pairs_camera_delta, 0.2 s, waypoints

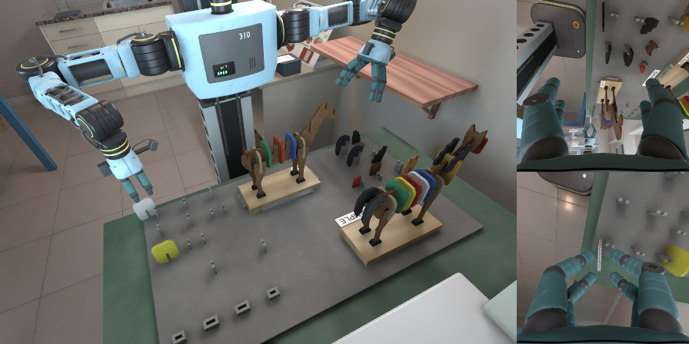R -317 51 710, 7 73 68, 64 49 -59, 19, tips 19 -17 131, 19 18 131, -19 18 131, -19 -18 131. L 300 -251 800, -29 83 47, 53 55 -65, 112, tips 19 66 131, 19 -66 131, -19 -66 131, -19 66 131. Base. Camera 1419, -7 -73 -68

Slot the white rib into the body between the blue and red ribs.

R: position x=-11 y=+12 z=+8 rotation rx=+0.3 ry=+1.9 rz=+2.3 grip=-1 thumb thumb_x=+0 thumb_y=+0 thumb_z=+0 index index_x=+0 index_y=-1 index_z=-1 middle middle_x=+0 middle_y=+0 middle_z=+0 ring ring_x=+0 ring_y=+1 ring_z=+0 | L: position x=+0 y=+0 z=+0 | base forward=+0 left=+0 turn_left=+0.0
